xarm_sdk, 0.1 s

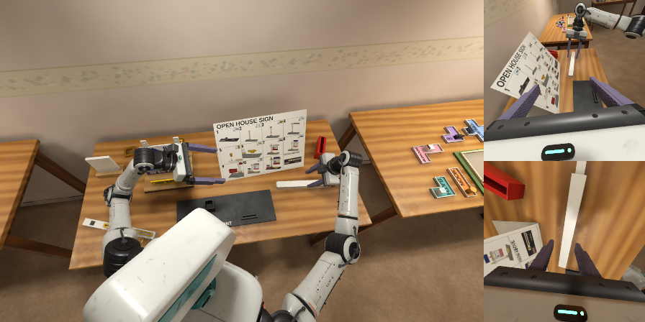R 630 -241 82, 5 31 -95, -90 -41 -18, 54. L 448 124 266, 50 -70 -51, -80 -60 4, 128. Base. Camera 95 -98 1008, 47 17 -87, 37 -93 2
right.set_servo_cartesian([630.2, -241.4, 82.4, -169.5, 15.0, -62.9])
right.set_gripper_position(358)
left.set_servo_cartesian([447.8, 124.0, 265.6, 175.9, -59.1, -49.6])
left.set_gripper_position(850)
base.move(0.0, 0.0, 0.0)

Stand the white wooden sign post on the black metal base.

right.set_servo_cartesian([631.4, -240.7, 77.4, -169.4, 15.0, -62.9])
